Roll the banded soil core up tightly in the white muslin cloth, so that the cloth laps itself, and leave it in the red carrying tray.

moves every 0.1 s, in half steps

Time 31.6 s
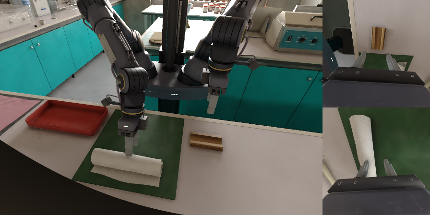C538 R480618342494597474521526594045e448527419 L544589365500600500479500402061e582504428

R490498461
R491502463
R491506463
R491510463
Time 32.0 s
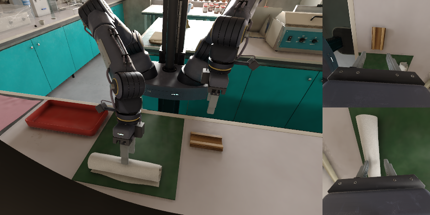C538 R478618333495596474521527594045e449532415 L544589365500600500479500402061e582504428

R492514465
R493514474
R496514482
hold
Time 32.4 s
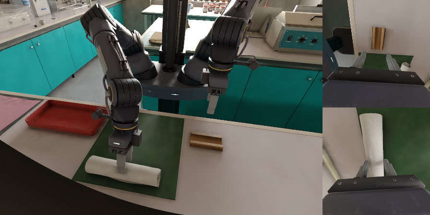C538 R477619327494596474521527594045e451537411 L544589365500600500479500402061e582504428

R498508501
hold
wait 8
R499498503500500500500
hold
